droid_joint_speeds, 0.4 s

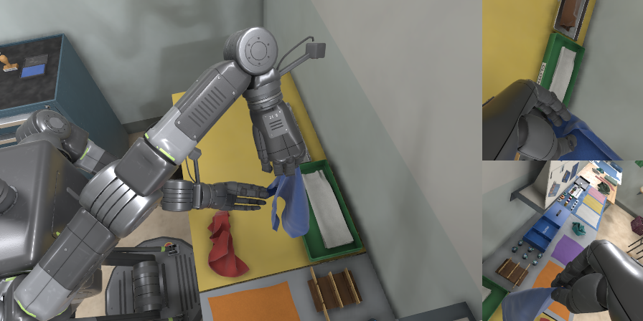R joints 128 -18 -139 18 -64 115 -75, 564 -76 519, 15 0 -99, 5 -100 0, 0, tips 15 40 125, 22 50 126, 3 48 125, -12 47 122, -28 49 109. L joints 33 -12 -39 111 -26 -97 173, 523 -24 298, 94 -35 -3, -16 -49 85, 20, tips 15 -29 125, 21 -64 126, 4 -65 125, -13 -66 121, -28 -67 109. Torso joints 341. Base. Camera 431 -357 1037, 7 51 -86, 97 -23 -6

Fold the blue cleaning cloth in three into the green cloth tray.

[0.00, 0.00, 0.00, 0.00, 0.00, 0.00, 0.00, 1.00, 0.000, 0.000, 0.000, 0.000, 0.000, 0.000, 0.000, 0.000, 0.000, 0.000, 0.000, 0.000, 0.000, 0.000, 0.000, 0.02, 0.01, 0.06, -0.09, 0.05, 0.10, -0.02, 0.79, 0.000, 0.000, 0.000, 0.000, 0.000, 0.000, 0.000, 0.000, 0.000, 0.000, 0.000, 0.000, 0.000, 0.000, 0.000, 0.000, 0.000, 0.000, 0.000]
